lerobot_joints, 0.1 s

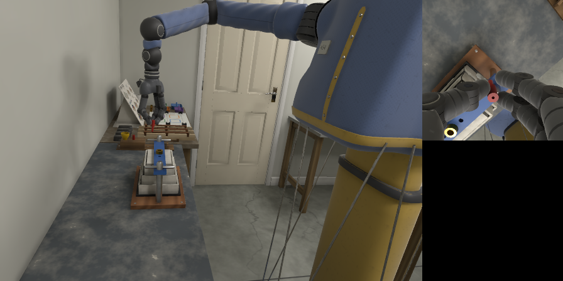R joints 104 59 -118 113 -75 0 -78, 663 -421 236, -2 -3 -100, -76 -65 3, 6, tips 0 -15 176, 15 13 177, -15 16 178. Torso joints 896. Camera 671 725 551, -22 -92 -33, -97 20 9
{"j1.pos": 104.1, "j2.pos": 59.1, "j3.pos": -117.6, "j4.pos": 112.5, "j5.pos": -74.9, "j6.pos": 0.2, "j7.pos": -78.5, "grip.pos": 4, "thumb_x.pos": 0.0, "thumb_y.pos": -14.7, "thumb_z.pos": 176.1, "index_x.pos": 15.2, "index_y.pos": 12.5, "index_z.pos": 177.2, "middle_x.pos": -15.2, "middle_y.pos": 15.5, "middle_z.pos": 178.1, "t1.pos": 896.1}

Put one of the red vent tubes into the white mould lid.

{"j1.pos": 104.0, "j2.pos": 55.3, "j3.pos": -116.9, "j4.pos": 116.4, "j5.pos": -74.4, "j6.pos": 0.4, "j7.pos": -69.4, "grip.pos": 3, "thumb_x.pos": 0.0, "thumb_y.pos": -13.3, "thumb_z.pos": 175.7, "index_x.pos": 15.2, "index_y.pos": 12.4, "index_z.pos": 177.3, "middle_x.pos": -15.2, "middle_y.pos": 13.5, "middle_z.pos": 177.0, "t1.pos": 896.1}
